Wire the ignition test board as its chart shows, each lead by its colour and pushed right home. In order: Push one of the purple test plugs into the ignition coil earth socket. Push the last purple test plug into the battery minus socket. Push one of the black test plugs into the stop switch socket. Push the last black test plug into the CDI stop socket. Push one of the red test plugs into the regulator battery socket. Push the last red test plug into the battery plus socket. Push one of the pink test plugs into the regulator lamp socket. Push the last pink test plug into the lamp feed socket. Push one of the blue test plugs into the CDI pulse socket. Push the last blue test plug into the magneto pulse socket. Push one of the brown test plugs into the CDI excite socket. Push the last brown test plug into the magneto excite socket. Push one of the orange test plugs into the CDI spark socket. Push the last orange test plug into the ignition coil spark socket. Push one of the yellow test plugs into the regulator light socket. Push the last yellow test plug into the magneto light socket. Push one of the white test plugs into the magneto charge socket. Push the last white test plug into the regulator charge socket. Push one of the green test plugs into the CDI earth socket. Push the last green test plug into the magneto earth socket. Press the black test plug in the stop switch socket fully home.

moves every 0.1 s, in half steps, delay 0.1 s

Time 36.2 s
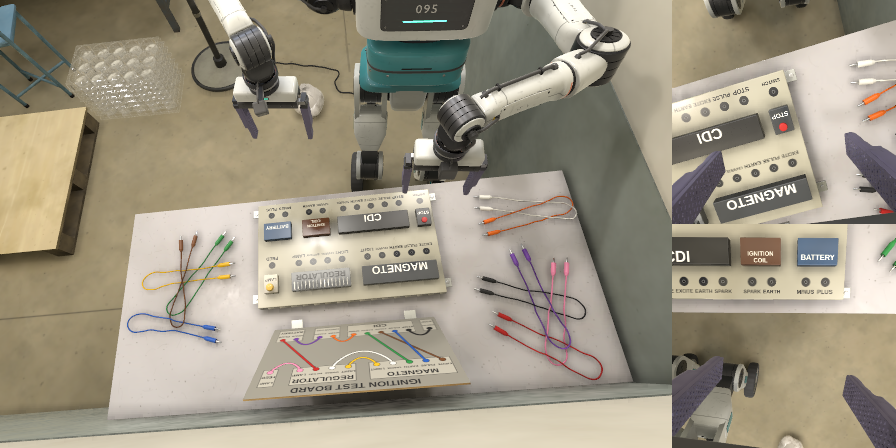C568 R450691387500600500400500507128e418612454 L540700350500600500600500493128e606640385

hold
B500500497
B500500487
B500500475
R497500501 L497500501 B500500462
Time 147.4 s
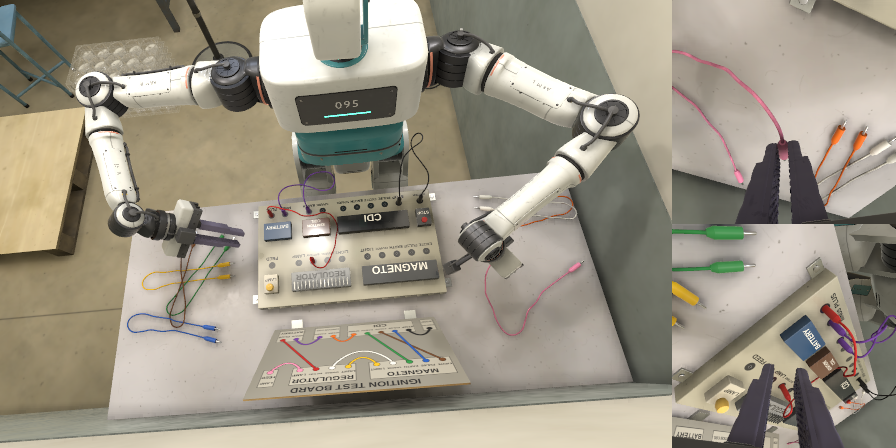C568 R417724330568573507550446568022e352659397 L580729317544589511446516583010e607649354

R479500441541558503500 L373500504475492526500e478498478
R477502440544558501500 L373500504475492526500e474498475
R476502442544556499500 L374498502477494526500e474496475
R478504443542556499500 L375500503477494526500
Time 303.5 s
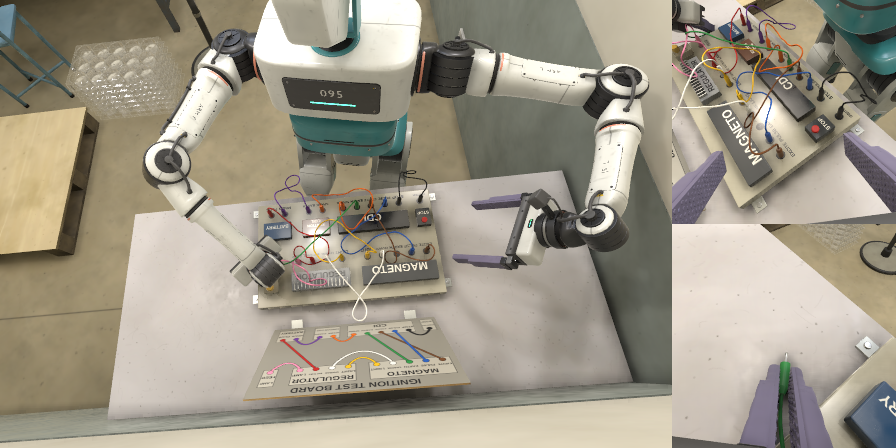C568 R411749332452577543567500574010e399656348 L555702324440575528542500591125e621655376

R547424498490502493500
R568418498485502489500
R585422497480502485500
R600432496474504481500
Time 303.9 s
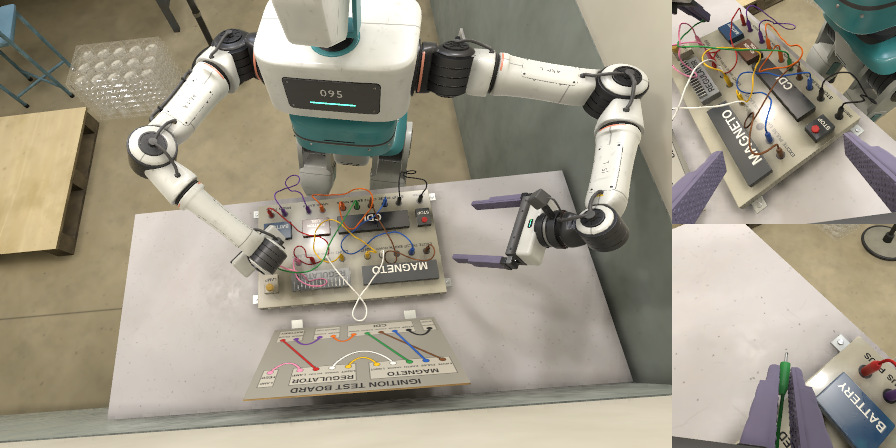C568 R421733331457583536568503573010e397645350 L555702324440575528542500591125e621655376

R609446495469504478500
R618468493465504472500
R624484493462506469500e510472503
R628492492460506466500e515476500
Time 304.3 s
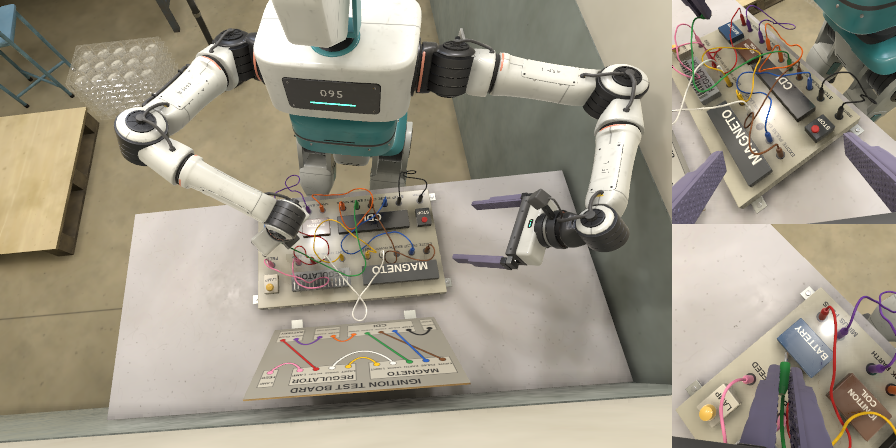C568 R444722330472595516570509570010e399636351 L555702324440575528542500591125e621655376

R631494489459506464500e520482498
R631496489459506464500
R631492491460506462500
R633490492460504460500
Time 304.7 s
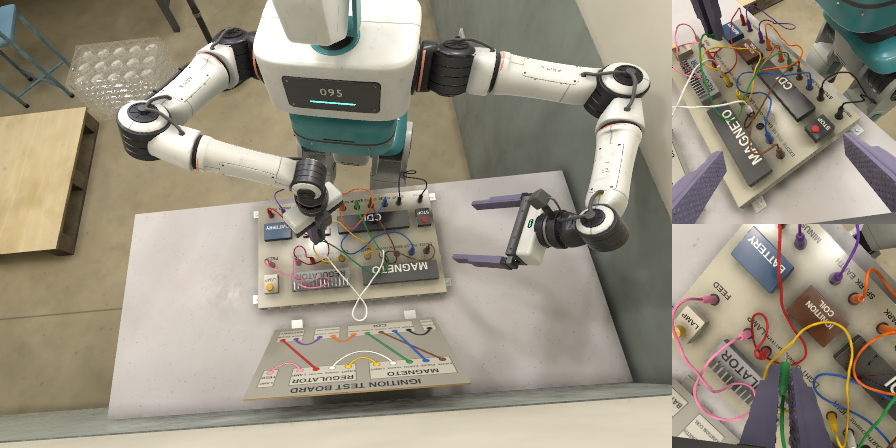C568 R472720328496599487576511564010e404631351 L555702324440575528542500591125e621654376

R631488491462504461500
R631488491462506461500
R626490492464504461500
R607500494469502465500e564534483
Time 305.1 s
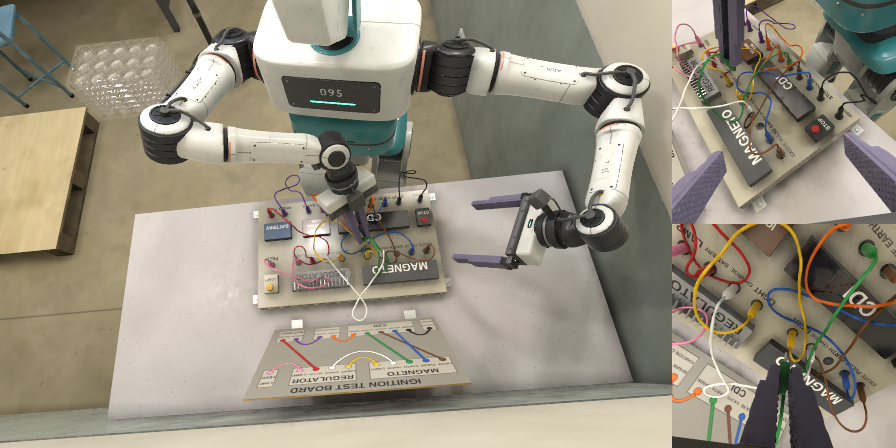C568 R500717327522589459581507558010e415631348 L555702324440575528542500591125e621654376

R583516495477502474500e555540484
R549540497486502483500e538550485
R522558496492500491500e527556488
R505558497e511544491
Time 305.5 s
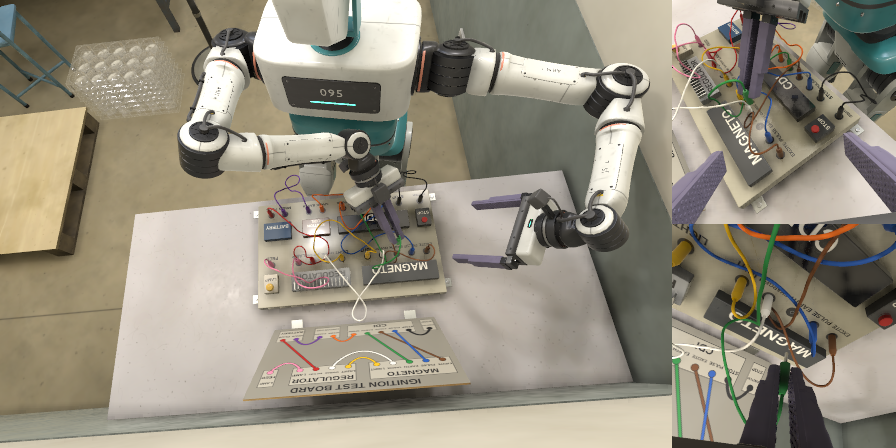C568 R519721326537575445583500556010e428640344 L555702324440575528542500591125e621654376

R500546500
R500526500
hold
R498502499
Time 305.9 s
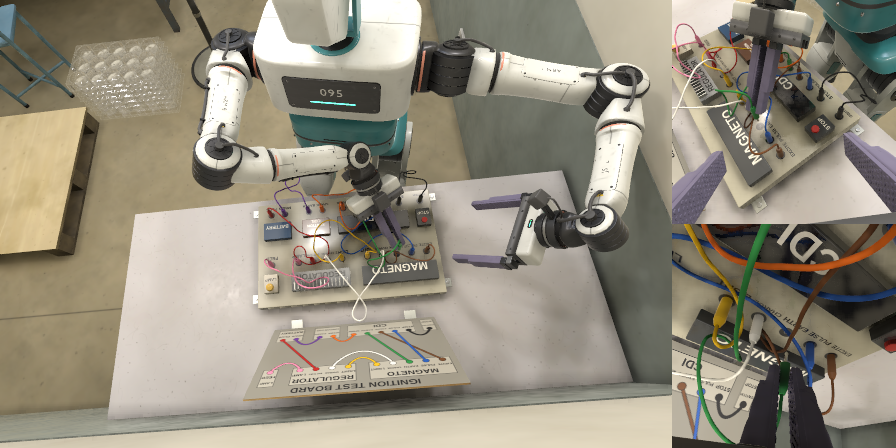C568 R520730326539573443583500556010e430647343 L555702324440575528542500591125e621654376

hold
hold
hold
hold
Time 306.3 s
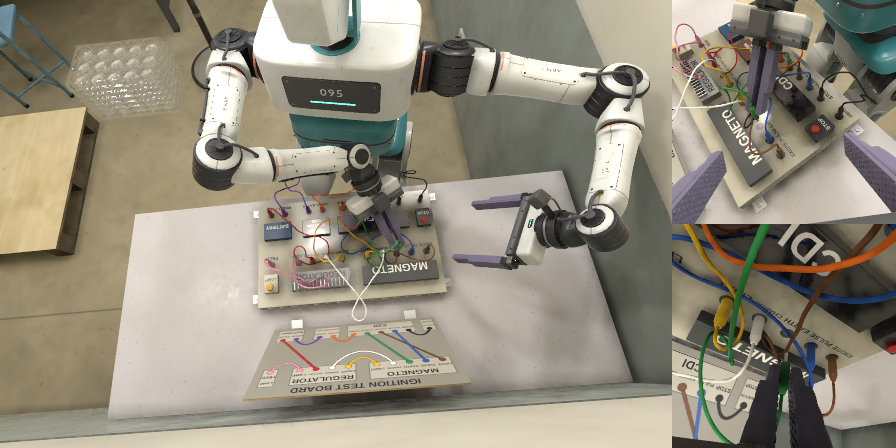C568 R519731326538573444583500556010e430647343 L555702324440575528542500591125e621654376

hold
hold
hold
hold
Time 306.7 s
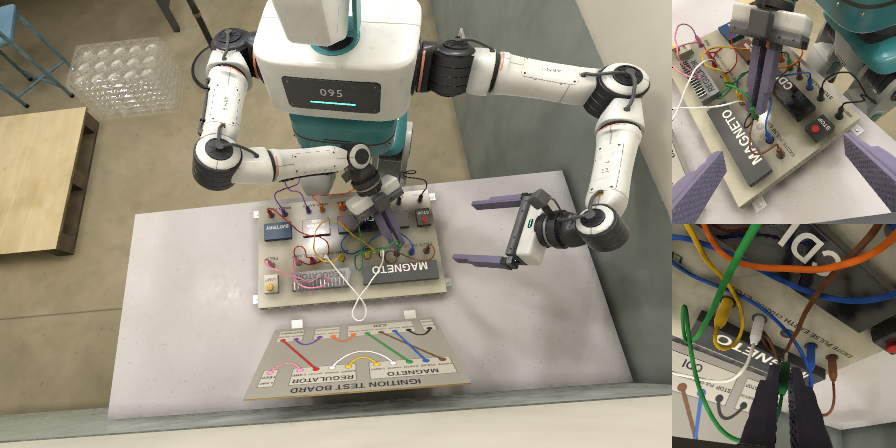C568 R519731326538573444583500556010e430647343 L555702324440575528542500591125e621654376

hold
R500502500
R498512499
R497524501499500502500
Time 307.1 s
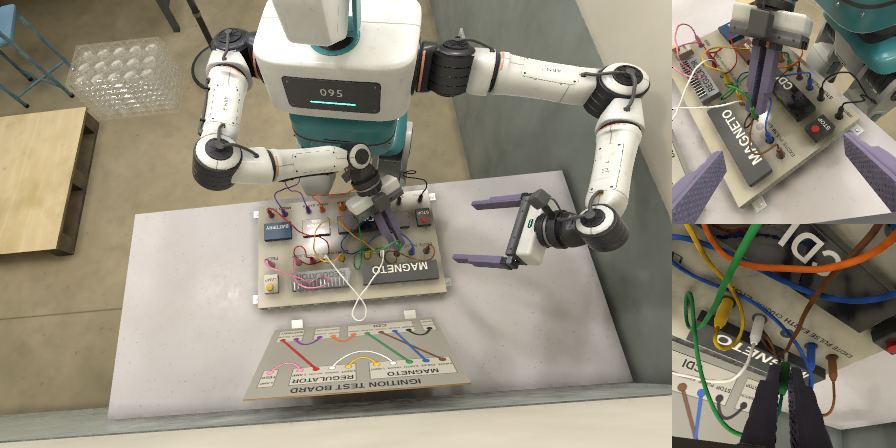C568 R519731326538573444583500556010e430648343 L555702324440575528542500591125e621654376

R497526501
R498522499
R498516499
R500512500
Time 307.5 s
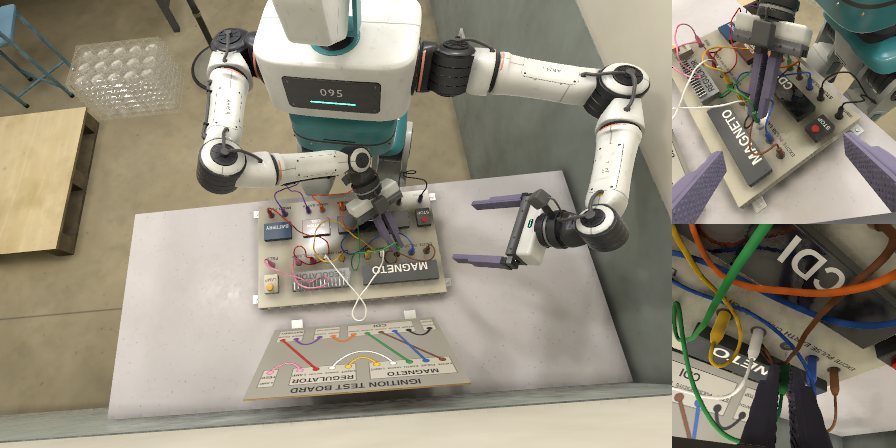C568 R519736326538573443583501556010e430651342 L555702324440575528542500591125e621654376

R500512500
R500512500
R500508500
hold
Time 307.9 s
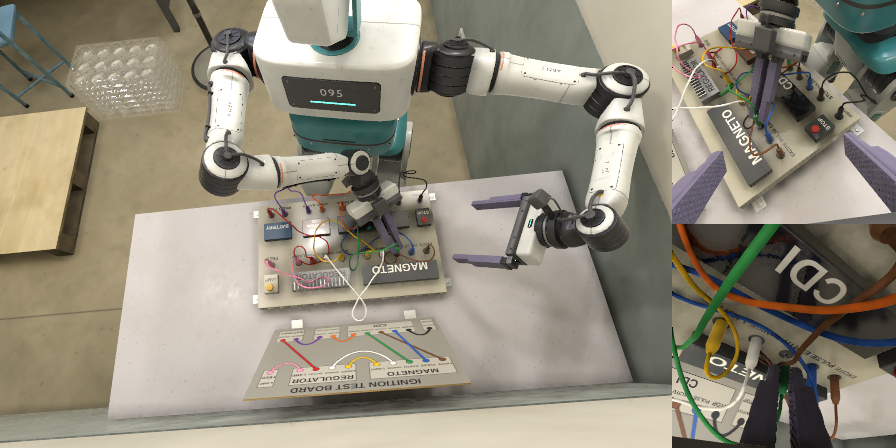C568 R519738326538573443583501556010e431653342 L555702324440575528542500591125e621654376

hold
R499516502504500501500e506498500
R497530503505500504500e504510499
R496538505505500504500e504520499
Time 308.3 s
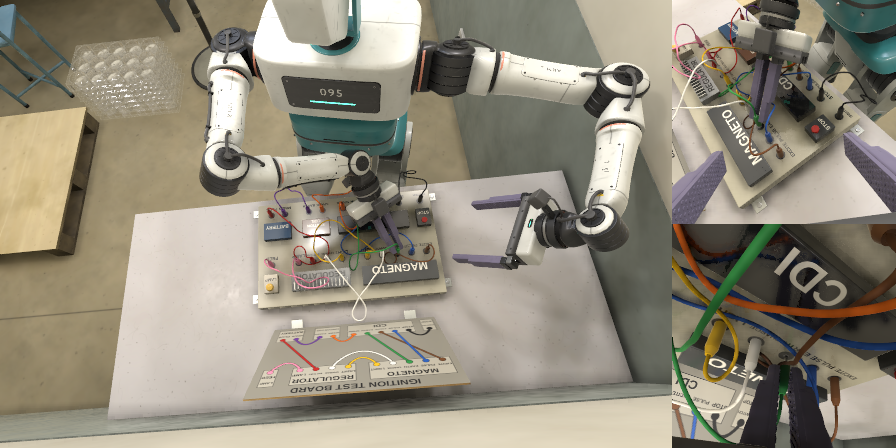C568 R519739326538573443583500556010e431653342 L555701324440575527542500591125e621654376

R496544507507500504500e504522499
R496538507e504512499
R496538505
hold
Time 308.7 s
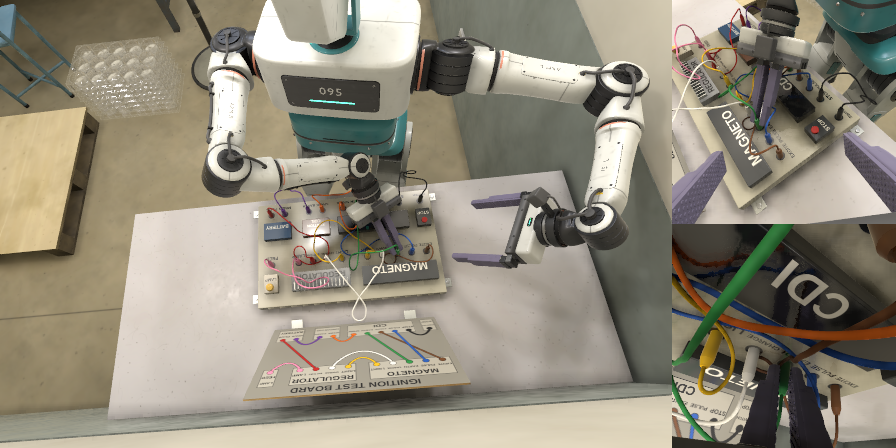C568 R519742326538572443583501556011e432656342 L554701324440575527542500591125e621654376

R496536505
R497526503509498505500
R499514502505498504500
R499512502505500504500
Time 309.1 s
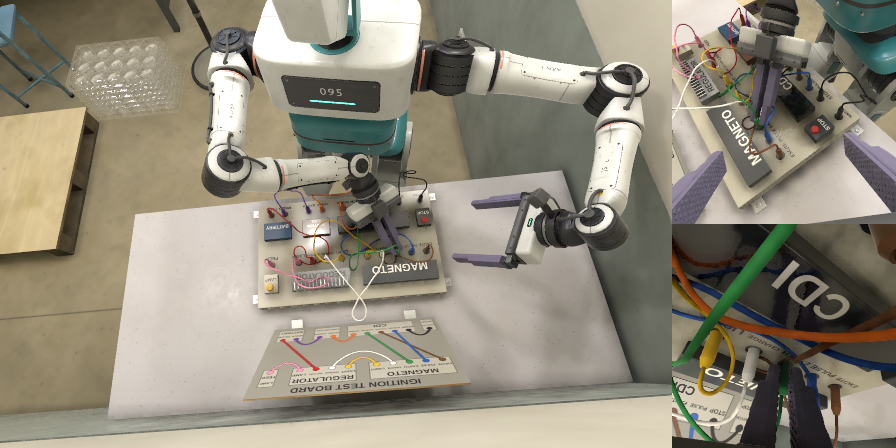C568 R519742326539572443583500556010e431656342 L555702324440575527542500591125e621654376

hold
hold
hold
R499512502504500501511
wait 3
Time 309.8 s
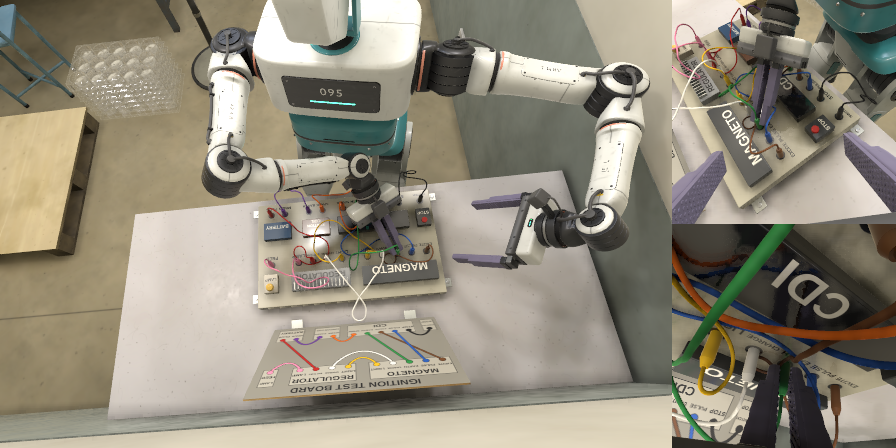C568 R519742326538573443583500556010e431656342 L555701324440575527542500591125e621654376

hold
hold
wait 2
R500500500
R494486506
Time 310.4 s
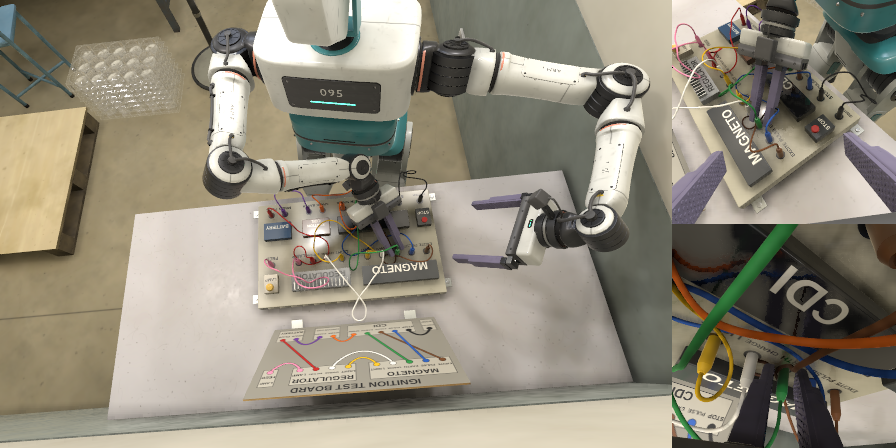C568 R519743326538574444583500556021e431656342 L555702324440575528542500591125e621654376

R489468513
R481442515500498500500e476452503
R471422512502494501500e460428508
R458410508501490503500e434416515
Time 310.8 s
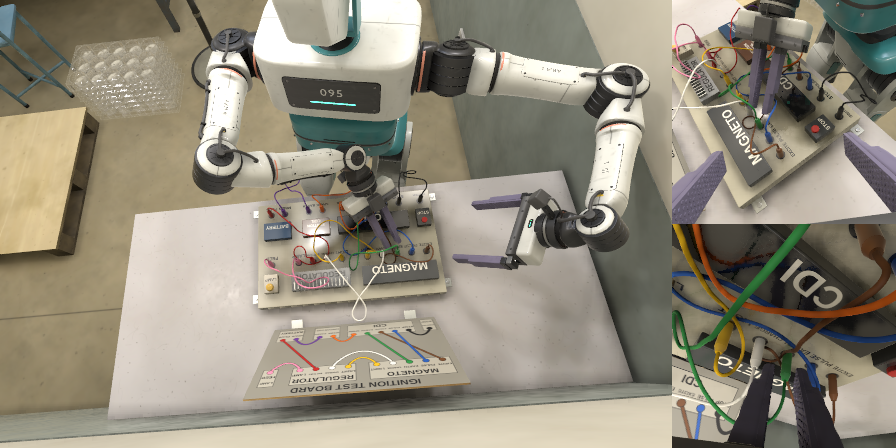C568 R516734328538574445582500557021e428651342 L555702324440575528542500591125e621654376

R444408505501486503540e412416527 L500500500
R425424506502478501540e382426542
R408442505504472501540e359436562
R398454505504470501540e358442583
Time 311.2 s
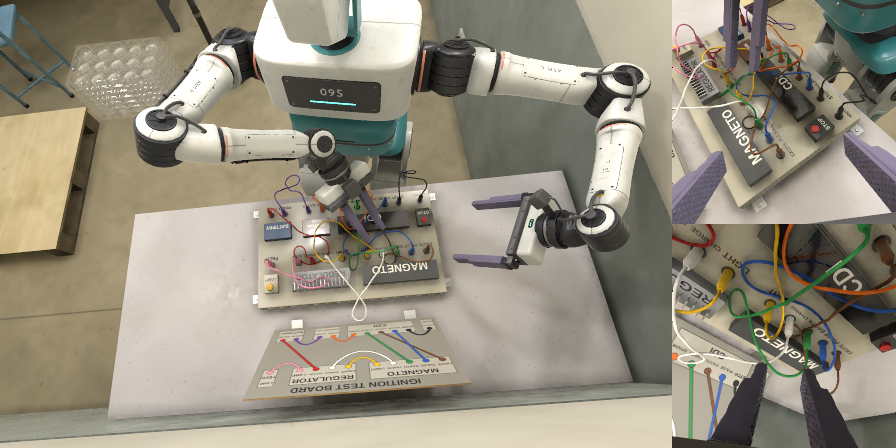C568 R502716330545575451574500568047e409633348 L555701324440575528542500591125e621654376

R399460508502470501540e374444599
R413468508502474501540
R429476507502478501528
R436482505502482501500
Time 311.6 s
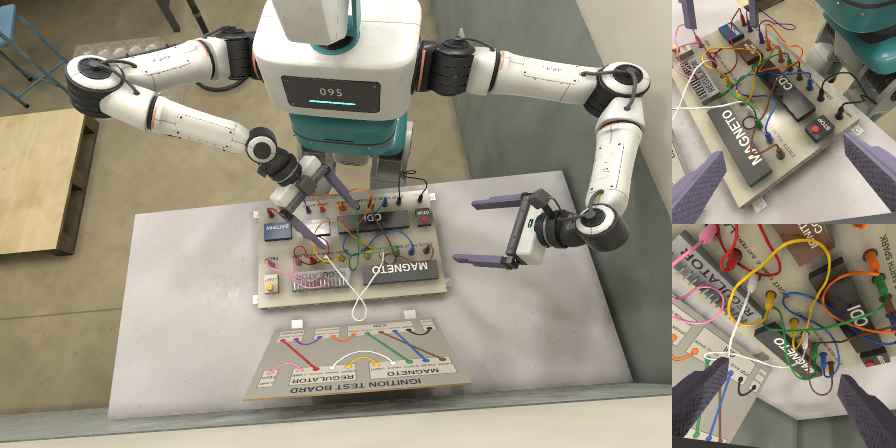C568 R481707332554576463558499581125e382621368 L555701324440575528542500591125e621654376

R439484502501484498500e461476571
R441486500501484498500e440526559
R443488501500484500500e424574549
R444492505500482500500e426592548
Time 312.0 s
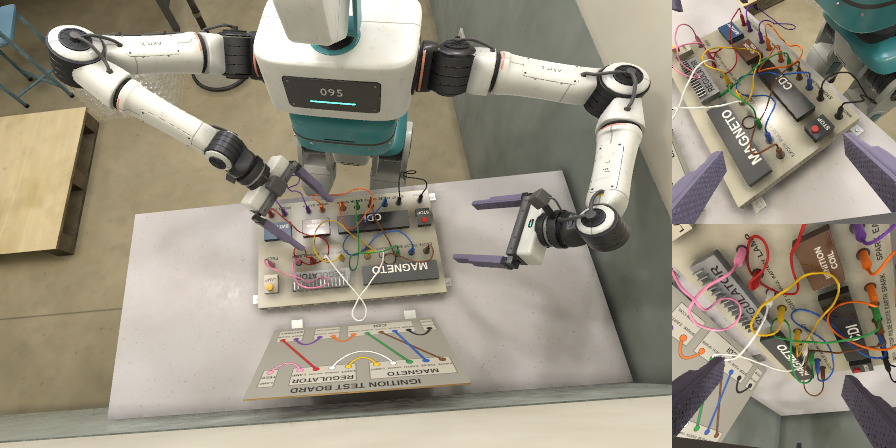C568 R468703332559575470548498588125e371619384 L555701324440575528542500591125e621654376

R427494506500478500500e430602562
R403492507499472497500e442594576
R389494511499468496500
R388496511498468493500
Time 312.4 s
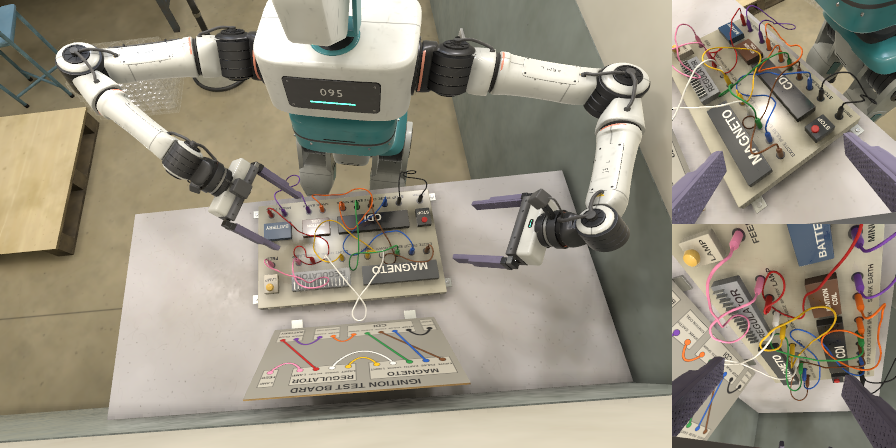C568 R450702333565573480532497595125e355640398 L555701324440575528542500591125e621654376

R386500508498468493500
R386500508497468495500
R393500508497470495500
R401500507496472492500
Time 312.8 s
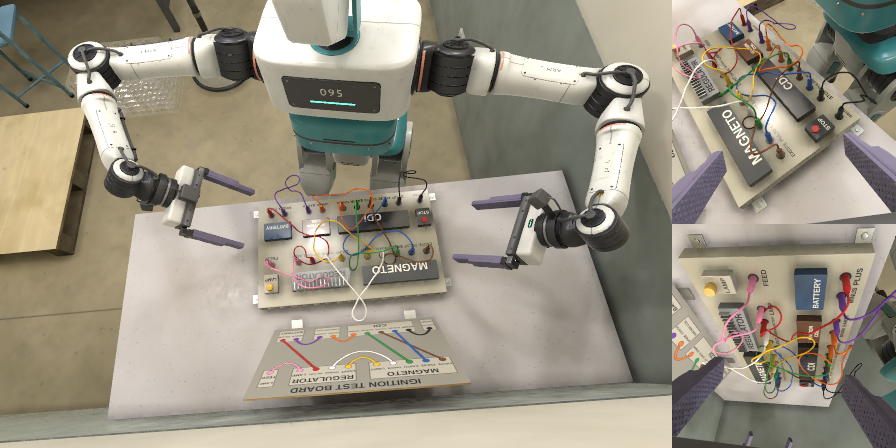C568 R426701336572569495509498600125e351650409 L555701324440575527542500591125e621654376

R420502506497478495500e502498488
R442502503499484497500e503492484
R468502500500490500500
hold
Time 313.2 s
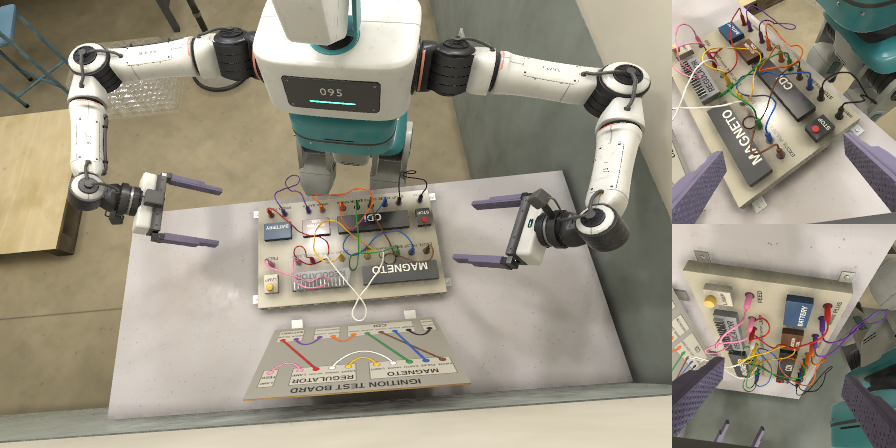C568 R410701337576565505494500600125e351650409 L555702324440575527542500591125e621654376

hold
hold
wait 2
R501502498
hold
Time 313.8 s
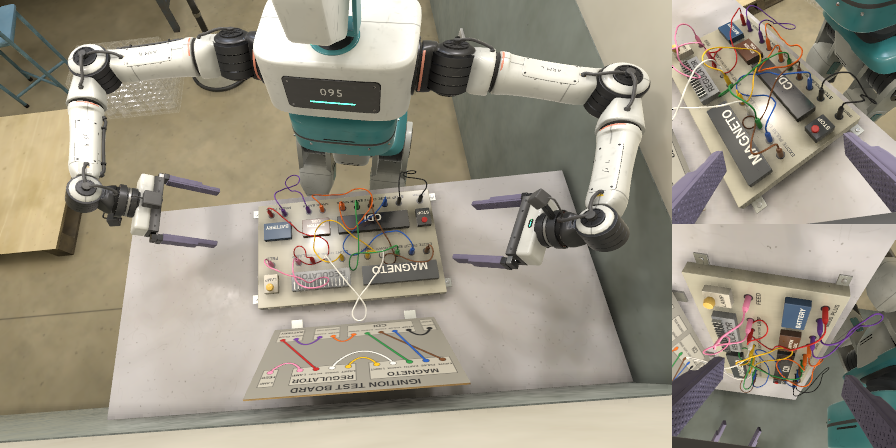C568 R410701337575566505493500600125e351650408 L555702324440575528542500591125e621654376

hold
L495500517500500500460
L486500538500498500460
L476500562498496499460
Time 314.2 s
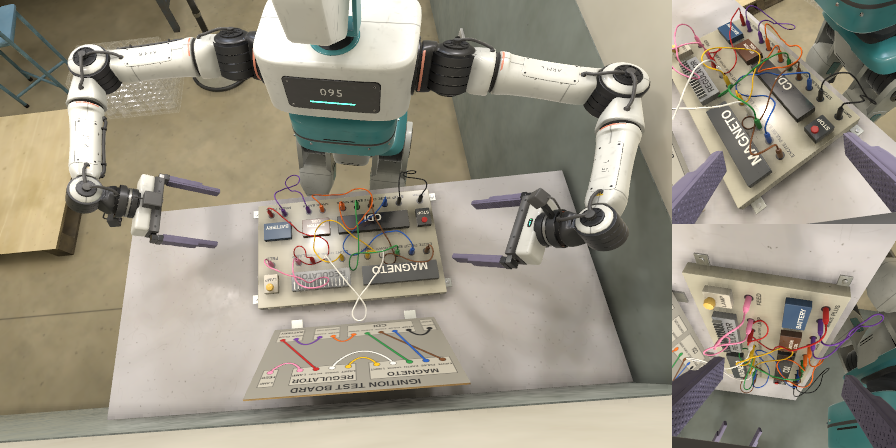C568 R410701337575566506493500600125e351650408 L554702325440575528542500591125e621655377

L470504583498496499500
L465520596501496498500
L464538600503496499500e505546577
L466560594502496501500
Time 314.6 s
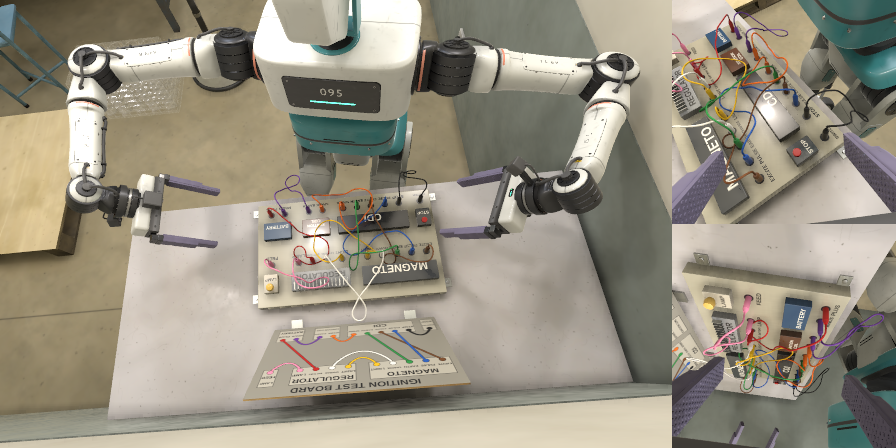C568 R410701337575566506493500600125e351650408 L548704342440576525539500592125e624661391

L470572581500496500460
L478574562500498500460
L484572543500500500460e496510541
L492570525500500500460e496502518
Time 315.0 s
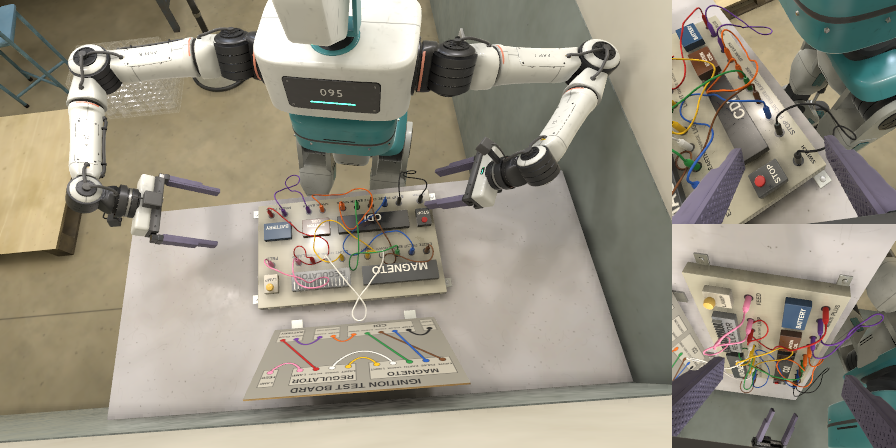C568 R410701337575566505493500600125e351650408 L542718359440577523536500593085e623669407

L497568510500500500460e502490501
L501558503501500498464e505478485
L502544501e505476483
L500524500
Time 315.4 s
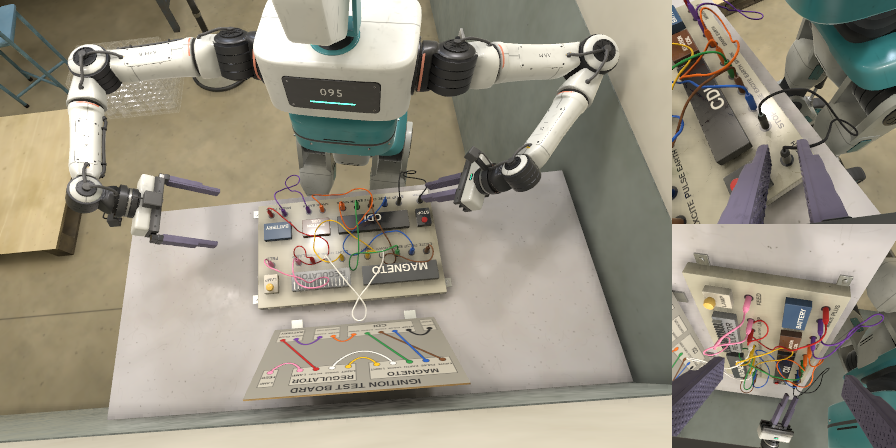C568 R410701337575566505493500600125e351650408 L540732363440576523536500593022e623667408

hold
hold
L501500498
hold
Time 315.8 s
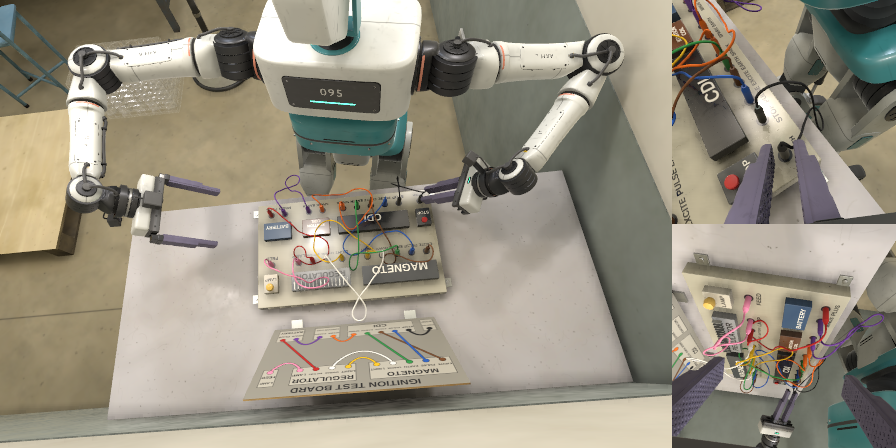C568 R410701337575566505493500600125e351650408 L540735363440577523536500593022e624665406

hold
hold
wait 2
L499502502
L497510501
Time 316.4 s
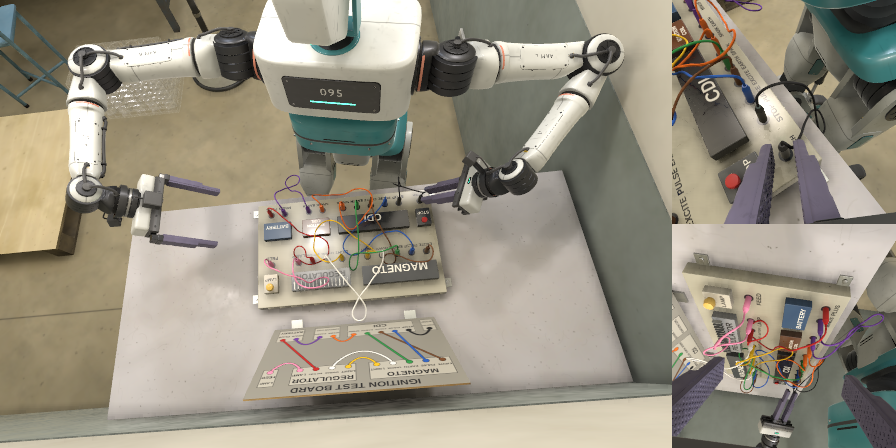C568 R410701337575566505493500600125e351650408 L540735363440577523536500593022e624665406

L493520502502500501500
L491526503e502486473
L493524502503498499500e502486475
L496514501e500494485
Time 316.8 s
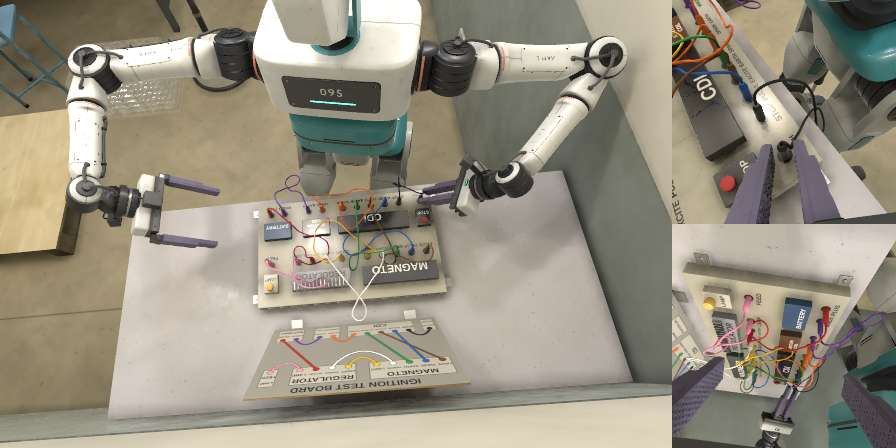C568 R410701337575566505493500600125e351650408 L539739363440576524536499593022e624664403

L498504499500500500500e500498494
Le502496501
L500500500500500500479
hold
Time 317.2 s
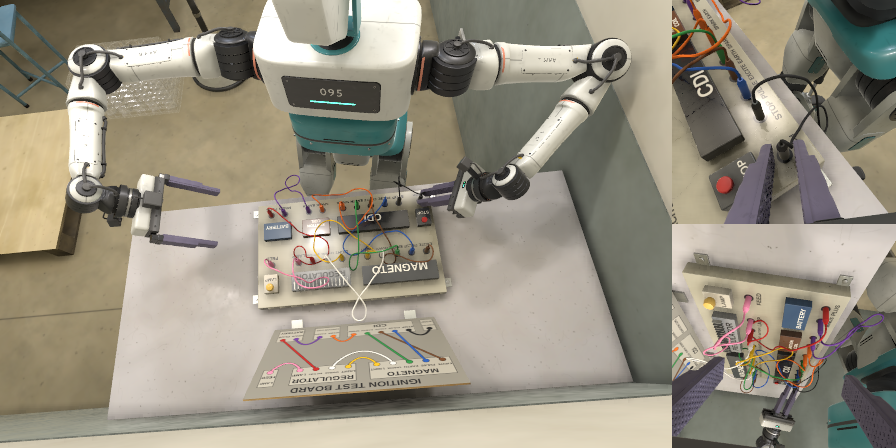C568 R410701337575566505493500600125e351650408 L539741363440576524536498593022e624662401

hold
hold
hold
hold
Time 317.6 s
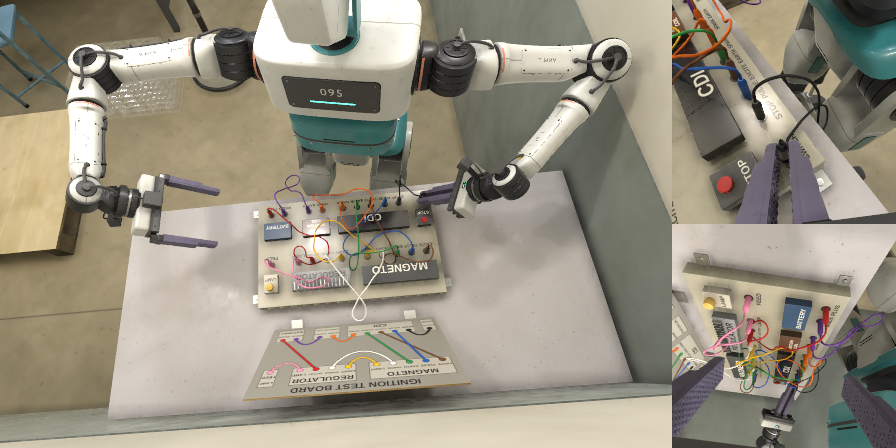C568 R410701337575566505493500600125e351650408 L539741363440577524536498593011e624662401

hold
hold
L499502502497500501500
hold
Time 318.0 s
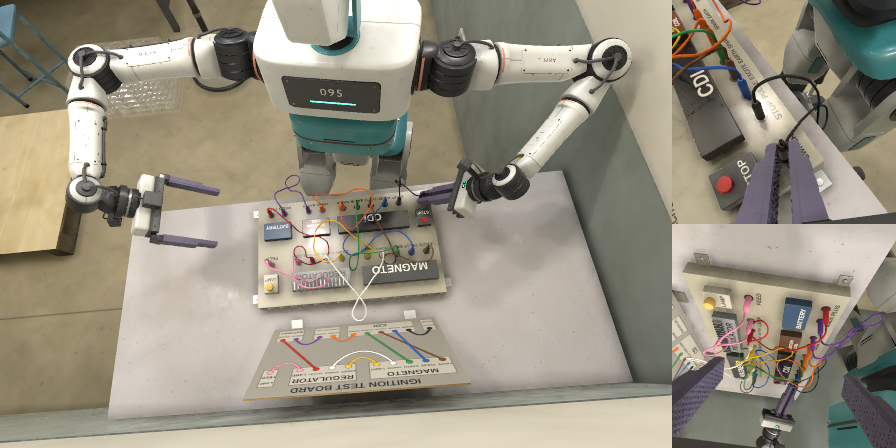C568 R410701337575566505493500600125e351650408 L539741363440576524536498593011e624662401

L500502500497500501500
hold
hold
L503506499499500497500
L504512499497500495500
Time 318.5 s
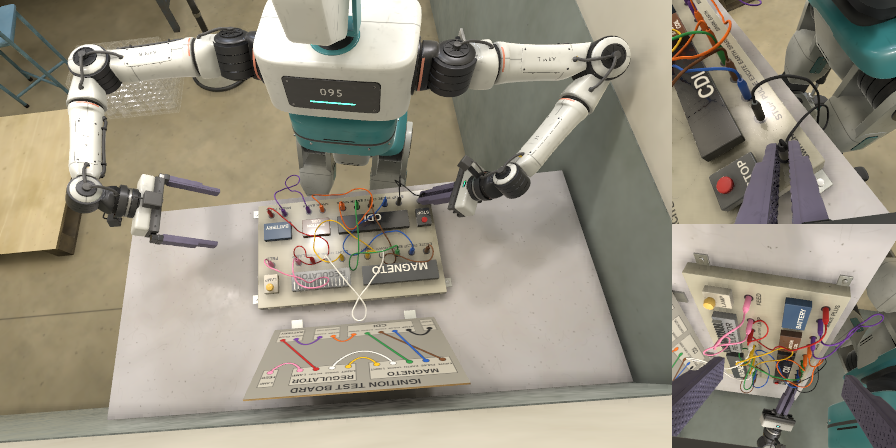C568 R410701337575566505493500600125e351650408 L539741364439576523535500594011e624662402

L507524498498500493500e502488482
R500500500 L508538496499500491500e501486469
L507540498e502492475
R501500498500500500500
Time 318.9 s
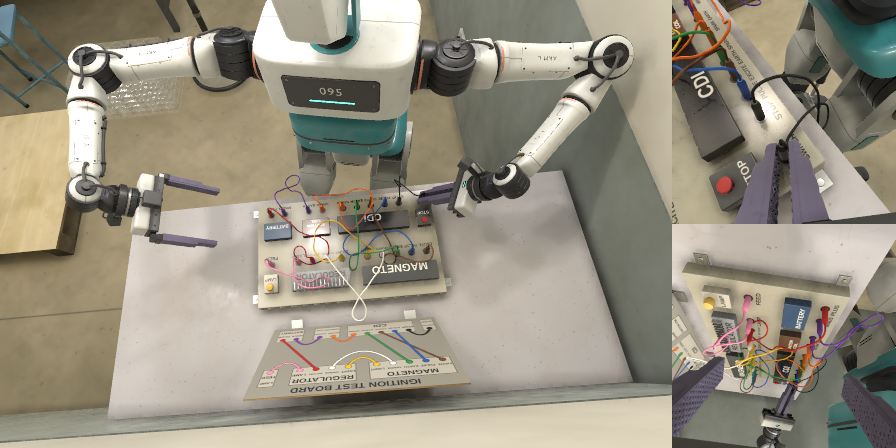C568 R410701337575566505493500600125e351650408 L539741364439576523536500593011e624661401

hold
L507536498
L504526499498500493500
L502514501499500496500
L502512501
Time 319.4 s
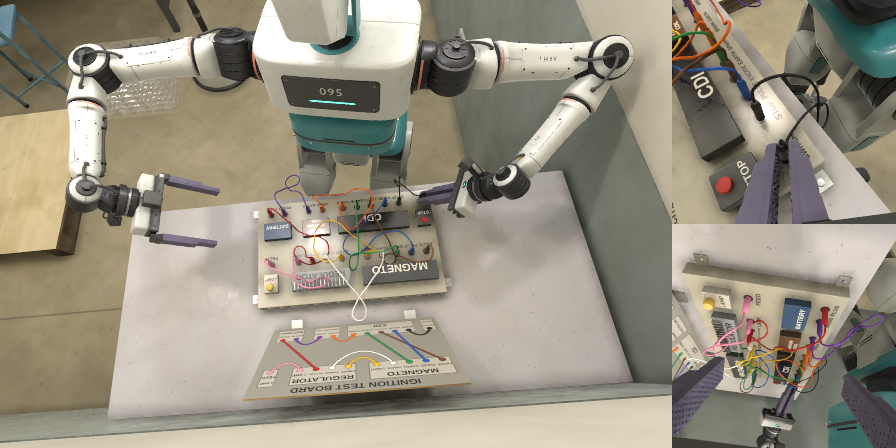C568 R409701337575566505493500600125e351650408 L539741364439576523536501593011e624661401

hold
hold
hold
L502512501499500496511
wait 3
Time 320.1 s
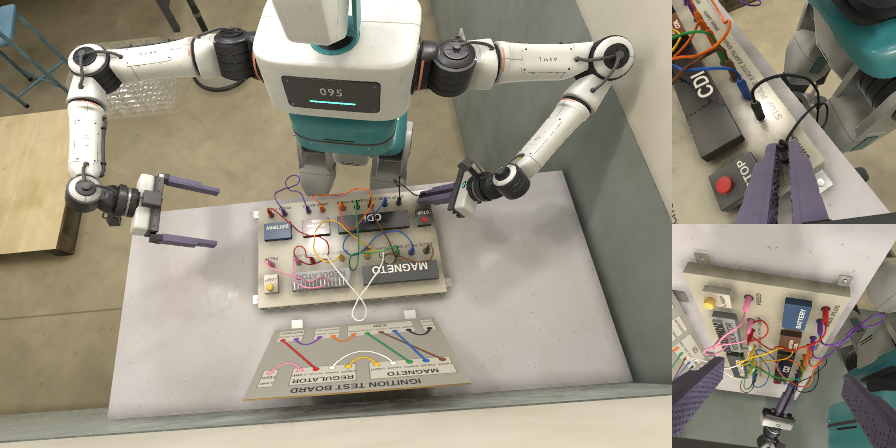C568 R410701337575566505493500600125e351650408 L539741364439576523536500593011e624660400

hold
hold
L500498500
L509482497
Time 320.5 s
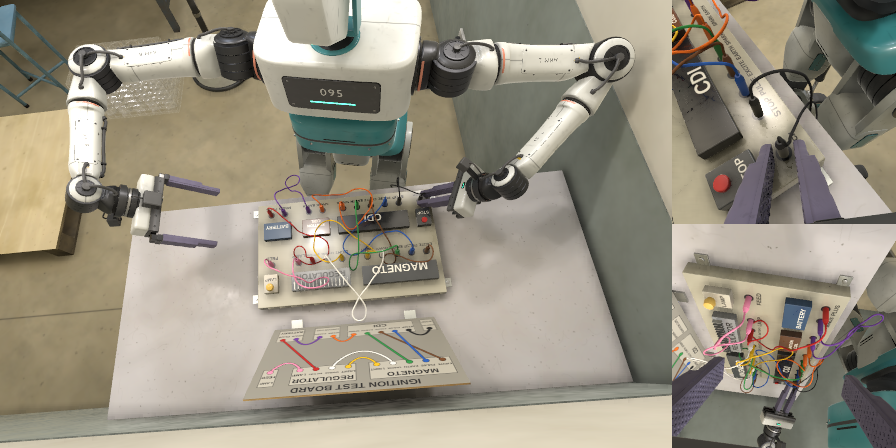C568 R410701337575566505493500600125e351650408 L539743364440577523536500593022e624660400

L517462493
L518434489
R500502500 L515408486500500500540
L517392480500502500540
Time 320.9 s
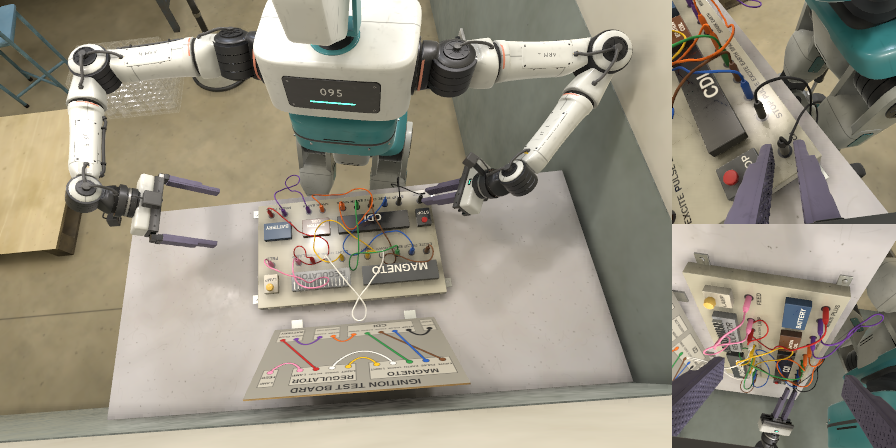C568 R410701337575566505493500600125e351650408 L542734362441577523536500593022e624661405

L520386469501502503540e500508494
L530392453501504503540e502508467
L540406439501506503540
L549436425503506503540
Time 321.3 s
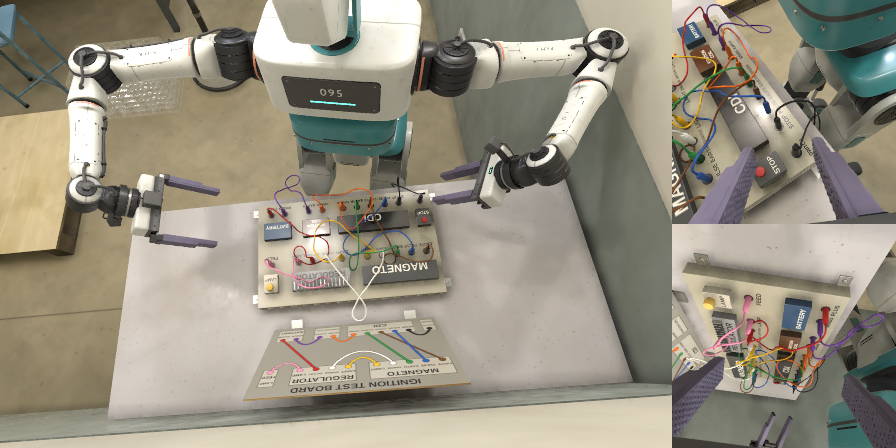C568 R410701337575566505493500600125e351651408 L547711355441577523537500593062e624662405

L551468418503506505540
L543488432501506504540
L530498453499504502540
L514500475500502500524
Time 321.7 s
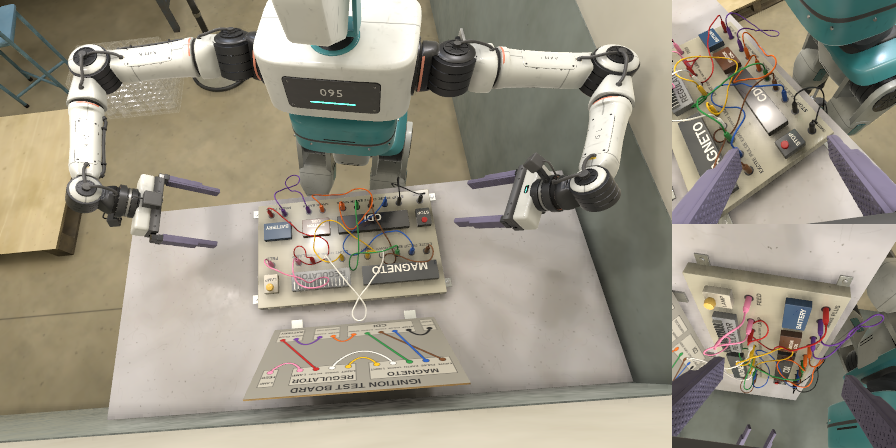C568 R410701337575566505493500600125e351650408 L557701340440575527541500591102e624659392

L505502491
hold
hold
hold
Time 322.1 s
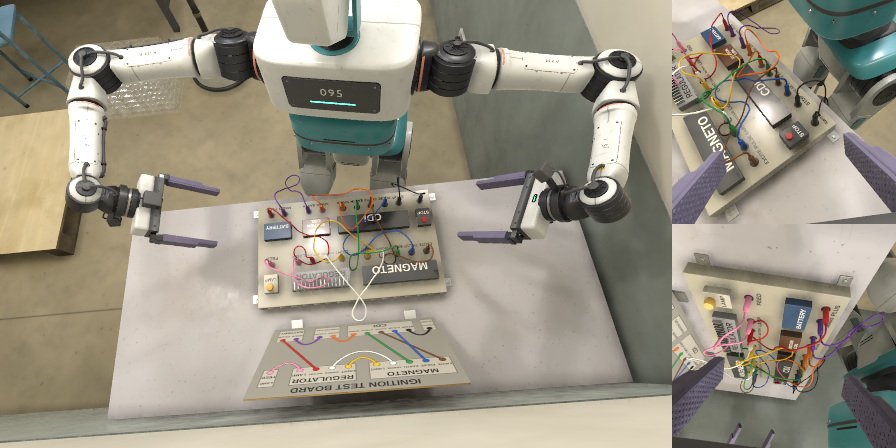C568 R410701337575566505493500600125e351650408 L559701337440575528542500591126e624659389

hold
hold
hold
hold
